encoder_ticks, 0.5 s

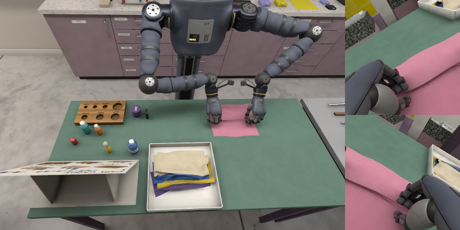R joints 60 9 -100 108 13 -88 109, 418 99 15, 9 19 -98, 100 -1 9, 13, tips 15 35 123, 21 62 125, 4 63 125, -12 62 121, -27 63 109. L joints 75 76 -118 127 6 -40 98, 424 265 15, 9 -19 -98, -100 1 -9, 11, tips 15 -36 123, 21 -61 125, 4 -63 125, -12 -63 122, -28 -63 109. Torso joints 741. Base. Camera 978 -198 826, -59 6 -80, 6 100 3
2725,2147,909,3282,2199,1041,3292,13,15,35,123,21,62,125,4,63,125,-12,62,121,-27,63,109,2898,2911,709,3496,2121,1590,3167,11,15,-36,123,21,-61,125,4,-63,125,-12,-63,122,-28,-63,109,741,0,0,2048

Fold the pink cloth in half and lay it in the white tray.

2722,2146,908,3280,2199,1044,3293,0,19,68,108,20,43,118,4,54,121,-12,59,120,-27,59,109,2896,2911,708,3493,2121,1593,3169,0,19,-68,108,20,-42,117,4,-53,121,-12,-59,121,-28,-59,109,741,0,0,2048
